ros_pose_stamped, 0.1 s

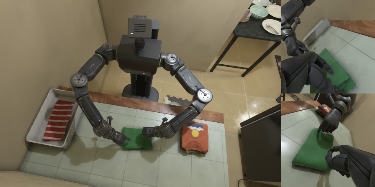R 588 -11 927, -1 -6 -100, 17 98 -6, 0, tips 28 66 79, 24 92 102, 4 34 54, -9 31 50, -19 31 46. L 516 137 905, 0 -6 -100, -5 100 -6, 30, tips 14 3 105, 17 -45 105, 4 -34 53, -8 -31 49, -16 -26 52. Base. Camera 760 122 1909, -46 -7 -89, -18 98 2
right_pose: {position: {x: 0.5878, y: -0.0112, z: 0.9274}, orientation: {x: -0.084, y: -0.996, z: 0.030, w: 0.004}}
right_gripper: {position: 0.0000}
right_thumb: {thumb_x: 0.0279, thumb_y: 0.0658, thumb_z: 0.0792}
right_index: {index_x: 0.0241, index_y: 0.0922, index_z: 0.1019}
right_middle: {middle_x: 0.0045, middle_y: 0.0337, middle_z: 0.0540}
right_ring: {ring_x: -0.0085, ring_y: 0.0314, ring_z: 0.0497}
right_little: {little_x: -0.0188, little_y: 0.0312, little_z: 0.0456}
left_pose: {position: {x: 0.5164, y: 0.1372, z: 0.9046}, orientation: {x: -0.027, y: 0.999, z: -0.028, w: 0.001}}
left_gripper: {position: 0.0299}
left_thumb: {thumb_x: 0.0136, thumb_y: 0.0028, thumb_z: 0.1048}
left_index: {index_x: 0.0173, index_y: -0.0453, index_z: 0.1052}
left_middle: {middle_x: 0.0044, middle_y: -0.0340, middle_z: 0.0534}
left_ring: {ring_x: -0.0081, ring_y: -0.0310, ring_z: 0.0493}
left_little: {little_x: -0.0159, little_y: -0.0265, little_z: 0.0521}
base: {forward: 0.0000, left: 0.0000, turn_left: 0.000}

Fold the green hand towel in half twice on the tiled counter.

right_pose: {position: {x: 0.5877, y: -0.0115, z: 0.9274}, orientation: {x: -0.084, y: -0.996, z: 0.030, w: 0.004}}
right_thumb: {thumb_x: 0.0275, thumb_y: 0.0663, thumb_z: 0.0795}
right_index: {index_x: 0.0240, index_y: 0.0919, index_z: 0.1019}
right_middle: {middle_x: 0.0044, middle_y: 0.0337, middle_z: 0.0540}
right_ring: {ring_x: -0.0086, ring_y: 0.0315, ring_z: 0.0496}
right_little: {little_x: -0.0186, little_y: 0.0312, little_z: 0.0456}
left_pose: {position: {x: 0.5173, y: 0.1364, z: 0.8977}, orientation: {x: -0.027, y: 0.999, z: -0.026, w: 0.000}}
left_gripper: {position: 0.0298}
left_thumb: {thumb_x: 0.0137, thumb_y: 0.0029, thumb_z: 0.1048}
left_index: {index_x: 0.0175, index_y: -0.0453, index_z: 0.1056}
left_middle: {middle_x: 0.0044, middle_y: -0.0335, middle_z: 0.0538}
left_ring: {ring_x: -0.0081, ring_y: -0.0318, ring_z: 0.0495}
left_little: {little_x: -0.0159, little_y: -0.0285, little_z: 0.0491}
base: {forward: -0.0002, left: 0.0001, turn_left: 0.000}
